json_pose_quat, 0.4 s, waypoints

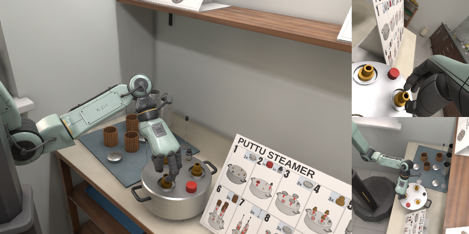R 34 -479 158, 0 0 -100, -98 -20 0, 21, tips 11 38 148, 31 74 149, 9 82 150, -13 51 68. Base. Camera -640 -213 752, 80 -35 -49, -38 -92 3
{"arm": {"position": [0.034, -0.479, 0.158], "rotation": [0.000, 0.773, -0.634, 0.000], "gripper": 0.021, "thumb": [0.011, 0.038, 0.148], "index": [0.031, 0.074, 0.149], "middle": [0.009, 0.082, 0.150], "ring": [-0.013, 0.051, 0.068]}, "base": [0.000, 0.000, 0.000]}

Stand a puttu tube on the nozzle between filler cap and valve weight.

{"arm": {"position": [0.108, -0.508, 0.203], "rotation": [-0.001, 0.815, -0.579, -0.001], "gripper": 0.056, "thumb": [0.019, 0.018, 0.149], "index": [0.031, 0.094, 0.150], "middle": [0.008, 0.099, 0.150], "ring": [-0.013, 0.048, 0.079]}}
